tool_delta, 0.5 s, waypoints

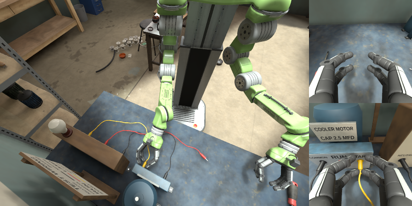R -69 721 131, -38 53 -75, -89 0 45, 21, tips 18 -18 147, 18 19 146, -18 9 142, -18 -10 142. L 447 684 48, -44 57 -69, -84 0 54, 35, tips 18 26 147, 18 -26 147, -18 -26 146, -18 26 146. Base. Camera 1594, -3 84 55, 100 3 0

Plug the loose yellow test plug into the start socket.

R498500497500501500501t500500500i500500500m500482491r500517491 L500500504500500500501t500500500i500500500m500500500r500500500 B501500500
